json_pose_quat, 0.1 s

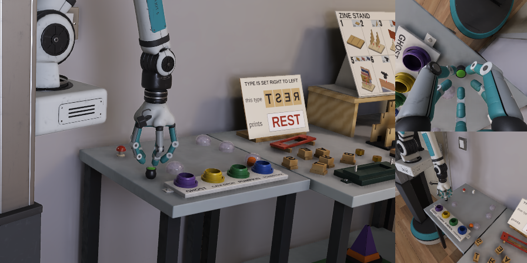R 397 -38 907, 0 0 -100, 50 87 0, 41, tips 0 -28 147, 27 -9 147, 17 24 147, -17 23 147, -27 -9 147. Base. Camera -825 -1129 1427, 76 59 -26, 63 -77 8
{"arm": {"position": [0.397, -0.038, 0.907], "rotation": [0.001, -0.258, -0.966, 0.000], "gripper": 0.041, "thumb": [0.000, -0.028, 0.147], "index": [0.027, -0.009, 0.147], "middle": [0.017, 0.024, 0.147], "ring": [-0.017, 0.023, 0.147], "little": [-0.027, -0.009, 0.147]}, "base": [0.000, 0.000, 0.000]}

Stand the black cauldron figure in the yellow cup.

{"arm": {"position": [0.398, -0.038, 0.884], "rotation": [0.000, -0.258, -0.966, 0.000], "gripper": 0.033, "thumb": [0.000, -0.023, 0.147], "index": [0.022, -0.007, 0.147], "middle": [0.014, 0.020, 0.147], "ring": [-0.014, 0.019, 0.147], "little": [-0.022, -0.007, 0.147]}}
